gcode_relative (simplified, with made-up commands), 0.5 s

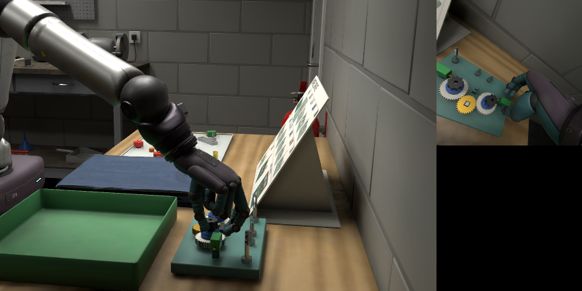R 644 -287 79, 1 3 -100, 100 -8 0, 25, tips 14 26 124, 25 65 125, 6 66 124, -10 43 58, -22 41 52. Base. Camera 735 -1097 412, -11 97 -24, 99 12 2

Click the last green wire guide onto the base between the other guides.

G91 G1 X-19.2 Y113.6 Z31.5 A-0.3 B-0.2 C18.1 S24.4
M100 (thumb) -0.4 1.1 0.3
M100 (index) -0.1 -2.0 0.7
M100 (middle) 0.0 -1.7 1.5
M100 (ring) 0.1 -2.6 3.4
M100 (little) -1.1 0.1 5.7
